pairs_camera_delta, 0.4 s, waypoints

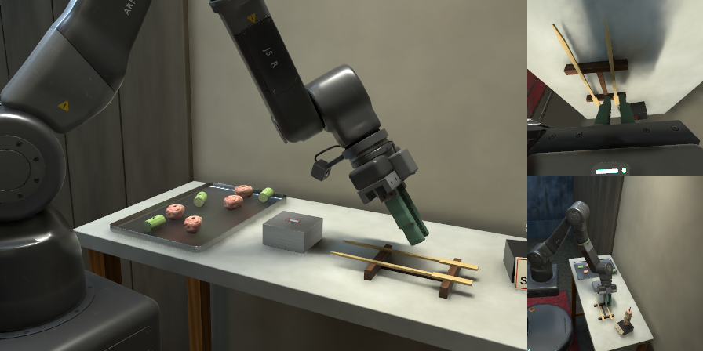R 216 81 747, 49 87 -5, 49 -23 84, 14. Camera 332, 0 -96 -27

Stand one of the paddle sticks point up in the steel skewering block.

position x=+6 y=+31 z=+6 rotation rx=+0.1 ry=+0.0 rz=-0.1 grip=-1
